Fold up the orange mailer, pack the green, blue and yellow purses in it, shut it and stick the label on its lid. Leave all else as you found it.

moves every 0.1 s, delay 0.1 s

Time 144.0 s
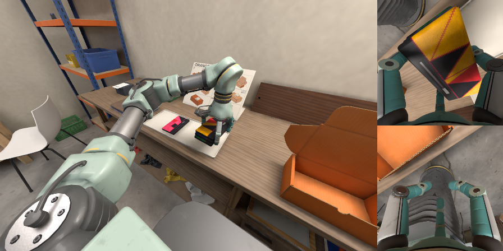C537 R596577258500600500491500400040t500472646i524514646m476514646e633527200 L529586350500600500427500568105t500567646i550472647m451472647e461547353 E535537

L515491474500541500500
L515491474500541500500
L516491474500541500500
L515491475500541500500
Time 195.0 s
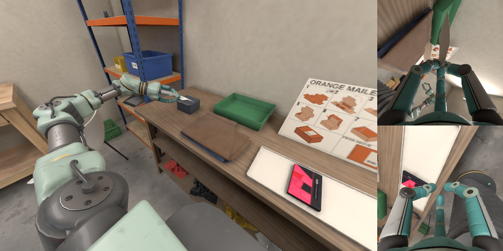C537 R606571257519595524430530436020t500482646i516509647m484509647e626519180 L486568398595530508508452587000t500505646i505496647m494498646e398555332 E541537

L543495445500508501500t500477485i471519474m528514476
L544496446500508501500
L544496446500508501500t500477484
L544497446500508501500
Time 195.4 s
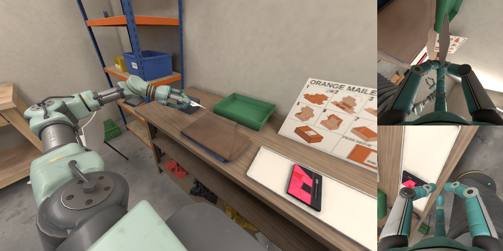C537 R606571257519595524429530436020t500482646i516509647m484509647e626519180 L500567380595531500516452587000t500506646i505496647m494498646e395553329 E541537

L544496445500508501500
L544496445500508501500
L544496446500508501500
L544496446500508500500
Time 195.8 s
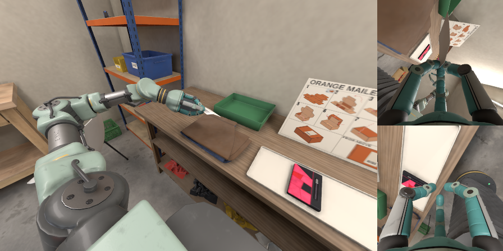C537 R606571257519595524430530436020t500482646i516509647m484509647e626519180 L515566363594532491524453585000t500506646i505496647m494498646e398555332 E541537

Re500500502 L544496446500508500500e527506523
L544496446500508500500
L544496446501508501500
L544497446501508501500
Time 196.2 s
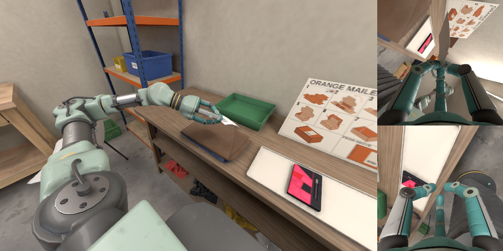C537 R606571257519595524430530436020t500482646i516509647m484509647e626519180 L529566345593533483532453582000t500506646i505496647m494498646e405557338 E541537

L544497446500508501500
L542496448500507501500
L530497462500505501500
hold
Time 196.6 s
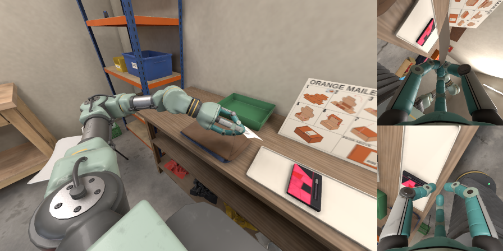C537 R606571257519595524430530436020t500482646i516509647m484509647e625519180 L543565328591534475539453579000t500506646i505496647m494498646e419558347 E541537

hold
hold
hold
L500499499
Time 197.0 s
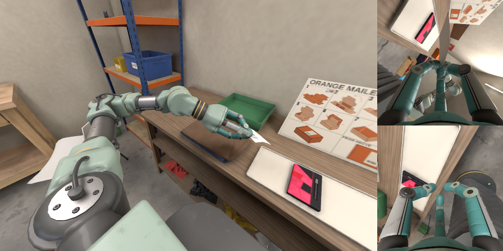C537 R606571257519595524430530436020t500482646i516509647m484509647e625519180 L546565325590534474541453578000t500506646i505496647m494498646e424558350 E541537

hold
hold
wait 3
L498499499
hold
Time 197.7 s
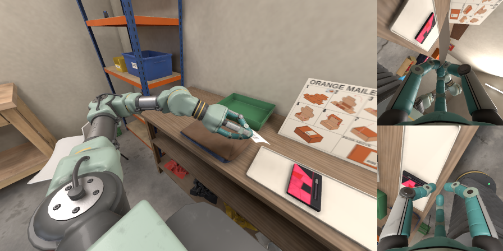C537 R606571257519595524429530436020t500482646i516509647m484509647e625519180 L546565325590534474541453578000t500506646i505496647m494498646e424558350 E541537

hold
L499498499
hold
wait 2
B500498500
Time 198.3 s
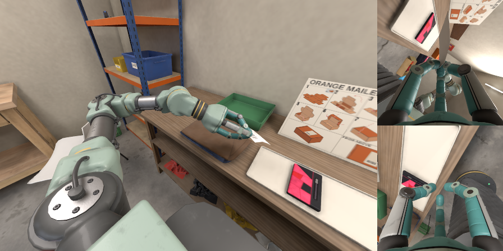C537 R606571257519595524430530436020t500482646i516509647m484509647e625519180 L545565325590534474541453578000t500506646i505496647m494498646e424558350 E541537

B499493500
B497486500
B496479501
B495473501
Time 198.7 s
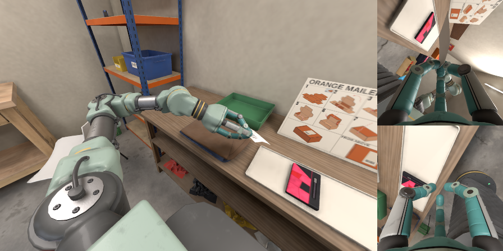C538 R606571257519595524430530436020t500482646i516509647m484509647e626519179 L546565325590534474541453578000t500506646i505496647m494498646e425558349 E541537

B494468501
B493463500
B493458501
B492452501
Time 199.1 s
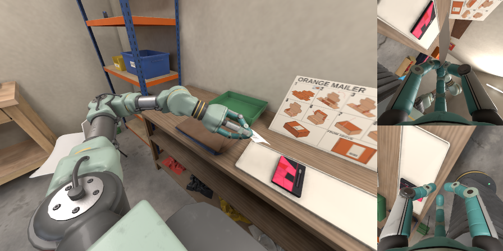C537 R606571257519595524429530436020t500482646i516509647m484509647e626519179 L546565325590534474541453578000t500506646i505496647m494498646e424558350 E541537

B491448501
B490443501
B489439501
B488435501
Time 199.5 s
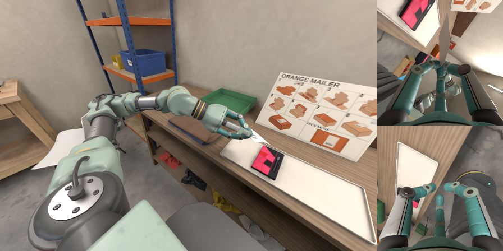C538 R606571257519595524429530436020t500482646i516509647m484509647e626519179 L546565325590534474541453578000t500506646i505496647m494498646e424558350 E541537

B488433501
B488430502
B487427502
B486425501
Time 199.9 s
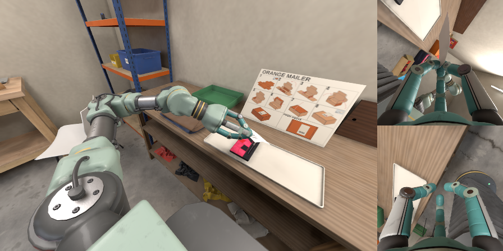C537 R606571257519595524430530436020t500482646i516509647m484509647e626519180 L545565325590534474541453578000t500506646i505496647m494498646e424558350 E541537

B486423501
B487422501
B487422502
B486422502
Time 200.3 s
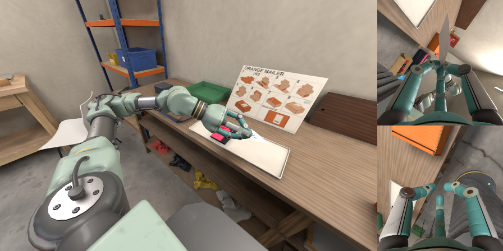C537 R606571257519595524430530436020t500482646i516509647m484509647e626519180 L545565325590534474541453578000t500506646i505496647m494498646e424558350 E541537

B486423502
B486424501
B487425501
B487426501
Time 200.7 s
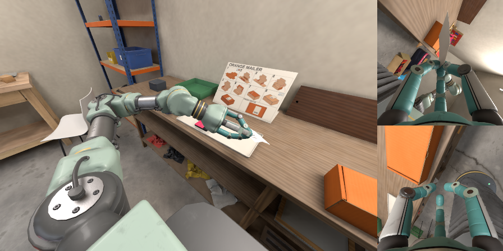C537 R606571257519595524429530436020t500482646i516509647m484509647e625519180 L545565325590534474541453578000t500506646i505496647m494498646e424558350 E541537

B488429502
B488432502
B488435501
B489439501
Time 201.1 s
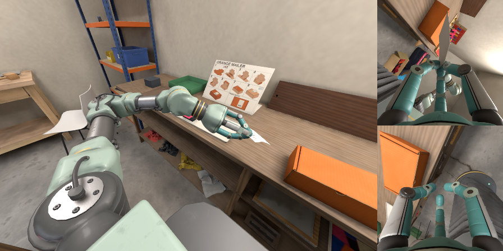C537 R606571257519595524429530436020t500482646i516509647m484509647e625519180 L545565325590535474541453578000t500506646i505496647m494498646e423558350 E541537

B490443501
B491447501
B491451501
B492456501
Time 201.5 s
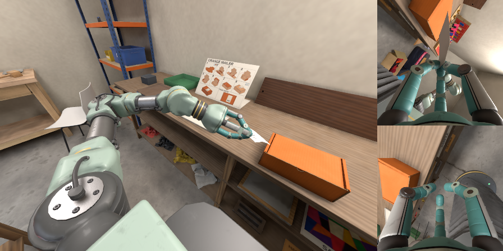C537 R606571257519595524429530436020t500482646i516509647m484509647e625519180 L545565325590534474541453578000t500506646i505496647m494498646e424558350 E541537

B493462501
B494468501
B495473501
B497479500
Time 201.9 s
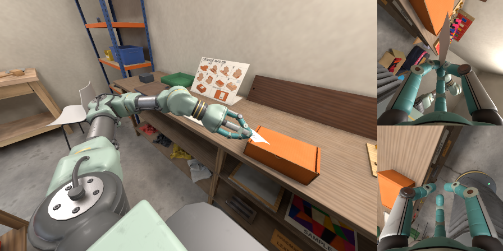C537 R606571258519595525429530436020t500482646i516509647m484509647e625519180 L545565325590535474541453578000t500506646i505496647m494498646e423558351 E541537

B498485500
B498491500
hold
hold
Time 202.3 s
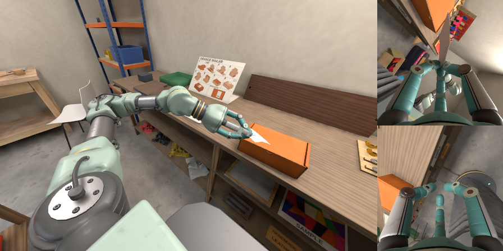C537 R606571258519595524429530436020t500482646i516509647m484509647e625519180 L545565325590535474541453578000t500506646i505496647m494498646e423558350 E541537

hold
hold
hold
hold
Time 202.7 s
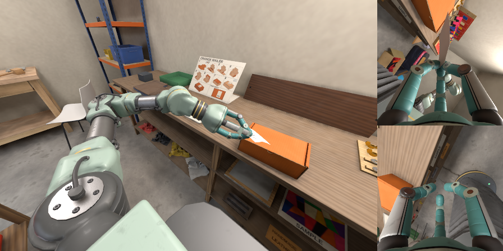C537 R606571257519595524430530436020t500482646i516509647m484509647e626519179 L545565325590534474541453578000t500506646i505496647m494498646e424558350 E541537

hold
hold
hold
E496500
E476500
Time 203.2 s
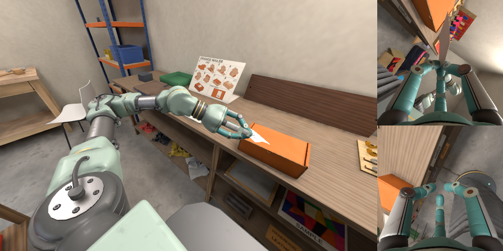C537 R606571257519595524430530436020t500482646i516509647m484509647e625519180 L545565325590534474541453578000t500506646i505496647m494498646e424558350 E541537

E444500
E410500
E387500
Lt500478484 E383500
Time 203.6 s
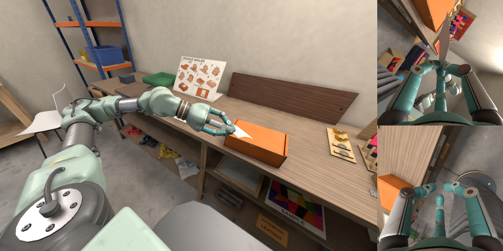C537 R600571275514595527441530425020t500482646i516509647m484509647e632519202 L528565331593534489527453584000t500506646i505496647m494498646e404558335 E532537

Li471518474m527513476 E400500
E433500
Lt500479484m526512476
Li471517474m526512477
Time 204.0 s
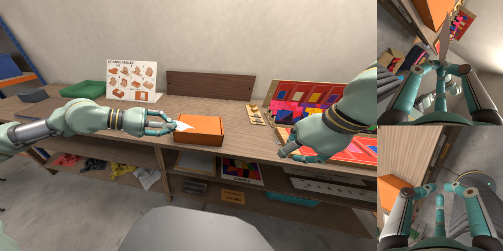C537 R571571313502595531478530407020t500482646i516509647m484509647e630519259 L482565334589534530489453588000t500506646i505496647m494498646e368558285 E507537

Lt500480484i472517474m526511477
Lt500481485m525511478
Li472516475m525510478
Lt500481486
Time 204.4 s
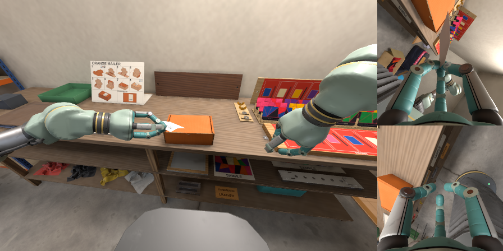C537 R566571316500595531483530406020t500482646i516509647m484509647e629519266 L477565333588534534485453587000t500506645i505496646m493499644e365558279 E504537

R499499501 L502499500500499500500
R490497515501499500500 L511499512498494500500t500480486i473517476m526511479
R479495533502497499500 L523499527496487499500t500479486
R470494549503496499500 L533498540494481499500i472517476m527512479
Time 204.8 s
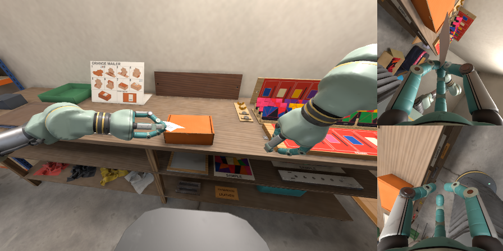C537 R566571317500595531483530406020t500482646i516509647m484509647e628519267 L478565334587535535483453587000t500506644i505496646m493499644e366558280 E504537

R466494556503496498500 L537498546493478498500t500478486
R465494557504496499500 L539497547493477498500t500475483i469519471m530514474
R465493556505496498500 L539496546494477497500t500472480i466521466m533516469
R465492555505496499500 L537500544495480498500t500470476i464523461m536518464
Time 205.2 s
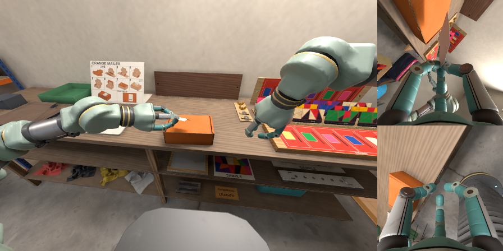C538 R555569334500594533488533406020t500482646i516509647m484509647e617515280 L489565348578537550465460585000t500506645i505496646m493499644e378558296 E504537

R465492555504495499500 L535505541495483498500t500470477m536518465e548506540
R465492556504495499500 L531515538496489499500e543508531
R465493556504495498500 L527523533497494500500
R465493556505496498500 L519526523
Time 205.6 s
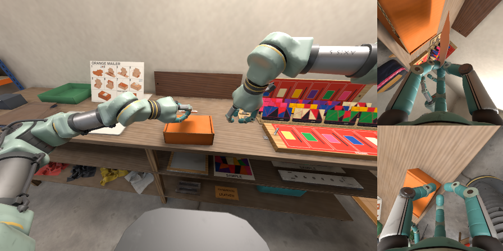C538 R544567353500593537493537407020t500482646i516509647m484509647e603513292 L500567362568539562448466578000t500506645i504496646m493499644e393560310 E504537

R464493555505496498500 L510526510499499500500t500473482i468521469m533516471
R464492555505496499500 L503525497498500500500t500478486i472519476m528514478
R464493554504496499500 L499524487497500500500
R460503543503497499500 L499521486495500500500t500477485
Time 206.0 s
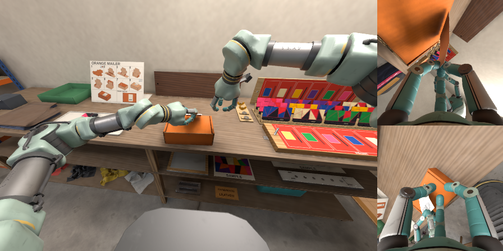C538 R532565371500591541498541409020t500482646i516509647m484509647e587514302 L505576368566540563446468578000t500506645i505496646m494499645e399566313 E504537

R455515529 L499518488495500500500
R450524518502499500500 L500515492495500500500e500504499
R449529513 L501513494496500501500
R457536508 L501509496497500501500
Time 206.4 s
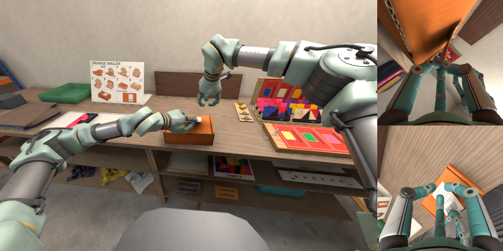C538 R518569384500590543501543410020t500482646i516509647m484509647e570518309 L504583364567543561446472579000t500506646i505496647m493499645e398569312 E504537

R467543504
R481541500 L501501499499500500500
R491533498
R498524497
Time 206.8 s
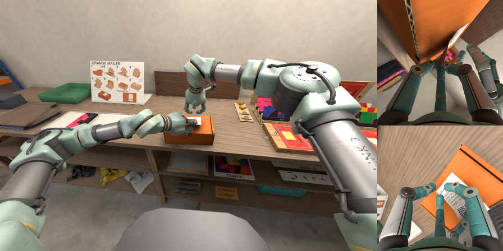C538 R506582386500590544501544410020t500482646i516509647m484509647e560526314 L504585364566546560446474580000t500506646i505496647m493499645e399569312 E504537

R501519497 L501498498
R501513498
R501507499
Lt500475483i470519472m530515474
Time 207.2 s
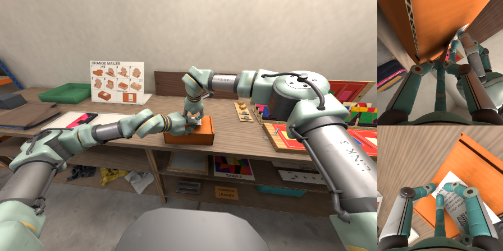C538 R505589386499590544501544410019t500482646i515508646m484508646e560530315 L504585364566546559446474580000t500506646i505496647m494499645e398569312 E504537

Ri500503501 Lt500472480i467521467m533516470
Rm500502501 Lt500470477i464523462m535518465
Lt500469476i463523460m536519463
Ri501504501 Lt500481488i476515481m523512482
